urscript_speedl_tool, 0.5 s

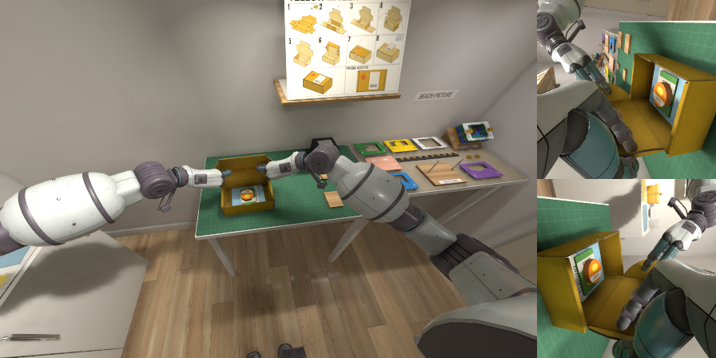R 9 537 529, -27 63 73, -94 0 -35, 20, tips 21 32 153, 29 65 153, 6 80 154. L -205 538 490, 2 62 78, -100 1 2, 10, tips 21 -38 152, 30 -61 152, 6 -77 153. Base. Head -9 49. Camera 687, 0 75 66, 100 0 0

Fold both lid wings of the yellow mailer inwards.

speedl(in_tool([0.028, 0.027, -0.008, 0.32, -0.14, 0.28]), a=5) # right
rq_move(255) # right
set_thumb([0.001, 0.013, -0.002]) # right
set_index([0.000, -0.011, -0.003]) # right
set_middle([0.000, -0.008, -0.002]) # right
speedl(in_tool([0.028, -0.025, -0.008, -0.31, -0.14, -0.28]), a=5) # left
rq_move(255) # left
set_thumb([0.001, -0.005, 0.001]) # left
set_index([-0.002, 0.006, -0.001]) # left
set_middle([0.000, 0.008, -0.001]) # left
set_base([0.000, 0.000, 0.000])
set_head([0.00, 0.00])
